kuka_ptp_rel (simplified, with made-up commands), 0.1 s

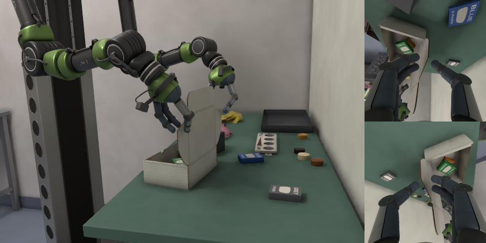R joints -7 16 83 20 -57 -167, 629 -53 190, -2 47 -88, -100 -1 2, 24, tips 0 -21 145, 12 20 146, -12 20 147. L joints 8 -2 106 7 -58 -150, 552 215 189, 21 -42 -88, 87 49 -2, 23, tips 0 20 145, 12 -20 147, -12 -20 147. Torso joints 781. Base. Camera 1206 -639 374, -68 70 -20, 72 69 -4

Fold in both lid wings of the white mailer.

R: PTP_REL {A1 -0.19, A2 0.02, A3 -0.39, A4 -0.07, A5 0.40, A6 0.07}
R: GRIP(15.4)
L: PTP_REL {A1 -0.21, A2 0.05, A3 -0.45, A4 -0.15, A5 0.42, A6 0.19}
L: GRIP(13.8)
